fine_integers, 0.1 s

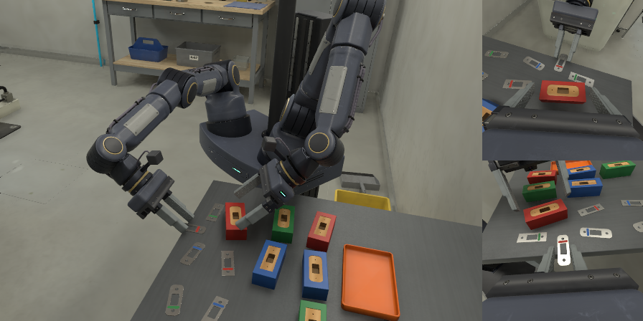R 494 276 15, -48 61 -63, 79 62 -1, 31. L 391 347 54, 61 -42 -67, -58 -81 -3, 110. Camera 857 903 578, -55 -67 -49, -79 61 5
49430,27646,1543,-10070,-20636,-4732,3053,39076,34672,5372,25513,-8413,11372,10982

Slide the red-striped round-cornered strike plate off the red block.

49991,27176,1067,-10121,-20700,-4743,3054,39200,35495,6928,25248,-9528,12137,6982
